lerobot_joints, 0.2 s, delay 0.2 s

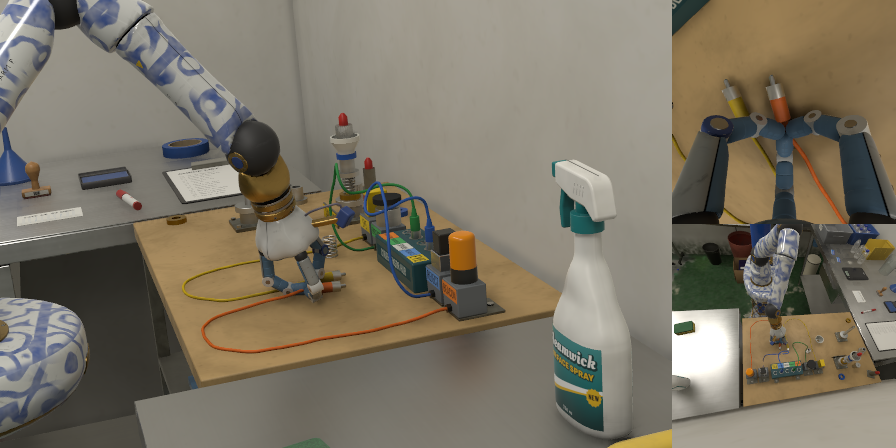R joints -39 40 -38 112 68 35 92, 547 125 2, 25 22 -94, -70 -63 -34, 0, tips 0 -8 130, 9 6 131, -4 3 129. Torso joints 565. Base. Camera 353 -1364 535, 16 95 -28, 98 -19 -9
{"j1.pos": -38.9, "j2.pos": 39.8, "j3.pos": -37.5, "j4.pos": 112.1, "j5.pos": 68.0, "j6.pos": 35.4, "j7.pos": 92.1, "grip.pos": 0, "thumb_x.pos": 0.0, "thumb_y.pos": -7.9, "thumb_z.pos": 129.7, "index_x.pos": 9.4, "index_y.pos": 5.7, "index_z.pos": 130.5, "middle_x.pos": -4.0, "middle_y.pos": 3.2, "middle_z.pos": 129.1, "t1.pos": 564.9, "forward.pos": 0.0, "left.pos": 0.0, "turn_left.pos": 0.0}

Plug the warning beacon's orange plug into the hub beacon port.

{"j1.pos": -41.3, "j2.pos": 36.7, "j3.pos": -40.7, "j4.pos": 111.6, "j5.pos": 62.8, "j6.pos": 37.9, "j7.pos": 97.1, "grip.pos": 5, "thumb_x.pos": 0.0, "thumb_y.pos": 6.2, "thumb_z.pos": 119.4, "index_x.pos": -12.6, "index_y.pos": -7.3, "index_z.pos": 110.6, "middle_x.pos": 11.6, "middle_y.pos": -6.9, "middle_z.pos": 112.7, "t1.pos": 564.9, "forward.pos": 0.0, "left.pos": -0.1, "turn_left.pos": 0.0}
